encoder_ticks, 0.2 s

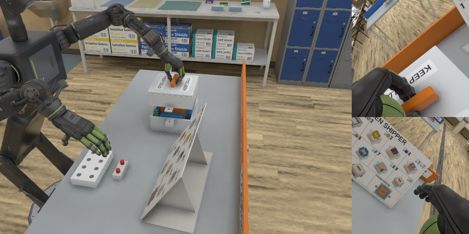R joints 78 80 -59 111 76 -77 31, 468 -388 297, 0 0 -100, 100 0 0, 96, tips 15 -25 116, 21 118 116, 4 119 118, -12 119 114, -28 112 97. L joints 111 38 -117 86 78 -53 54, 623 209 242, 0 0 -100, -100 0 0, 13, tips 15 -32 124, 23 -60 125, 6 -60 125, -10 -42 56, -22 -41 51. Torso joints 466. Base. Camera 879 -984 865, -17 81 -57, 98 20 -1
2936,2956,1377,3312,2914,1176,2398,96,15,-25,116,21,118,116,4,119,118,-12,119,114,-28,112,97,3314,2485,720,3021,2930,1445,2667,13,15,-32,124,23,-60,125,6,-60,125,-10,-42,56,-22,-41,51,466,0,0,2048

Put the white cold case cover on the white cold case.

2933,2959,1376,3314,2913,1180,2399,96,15,-25,115,21,118,116,4,119,118,-12,119,114,-28,115,94,3287,2483,706,3026,2894,1473,2699,0,17,-53,116,21,-50,121,5,-51,121,-11,-42,57,-21,-41,52,468,0,0,2048
